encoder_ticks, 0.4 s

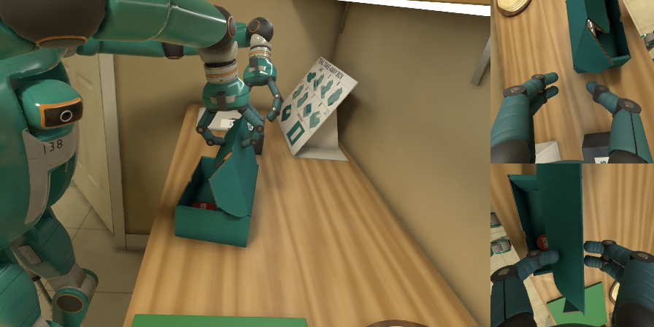R joints 115 42 -89 93 -82 69 -101, 507 -2 179, 24 12 -96, 97 -9 23, 33, tips 0 -27 127, 12 23 130, -12 23 130. L joints 73 60 -41 79 -74 82 -165, 559 190 184, 10 -58 -81, -94 22 -27, 42, tips 0 30 146, 12 -29 147, -12 -29 147. Torso joints 478. Base. Camera 516 -632 466, 2 89 -46, 99 3 11
3351,2528,1031,3107,1117,2837,897,33,0,-27,127,12,23,130,-12,23,130,2879,2727,1579,2948,1211,2981,168,42,0,30,146,12,-29,147,-12,-29,147,478,0,0,2048

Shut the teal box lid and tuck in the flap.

3342,2522,1024,3088,1116,2826,881,33,0,-27,128,12,23,130,-12,23,130,2879,2726,1578,2946,1211,2981,167,42,0,30,146,12,-29,147,-12,-29,147,478,0,0,2048
